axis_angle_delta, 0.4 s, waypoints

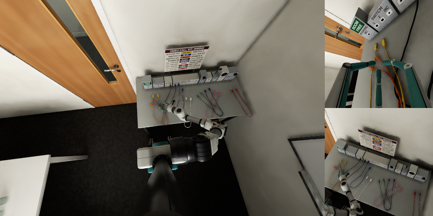R 532 -50 45, 63 60 -50, -36 -35 -86, 24, tips 0 -18 199, 16 9 200, -16 9 199. Base. Camera 31 -16 1203, 36 -4 -93, -13 -99 0

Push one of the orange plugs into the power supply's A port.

position: 4.0 3.8 -2.0; rotation: 0.20 0.00 0.98 2.8; gripper: 2.5; thumb: 0.0 0.0 0.0; index: 0.0 0.0 0.0; middle: 0.0 0.0 0.0
base: 0.0 0.0 0.0
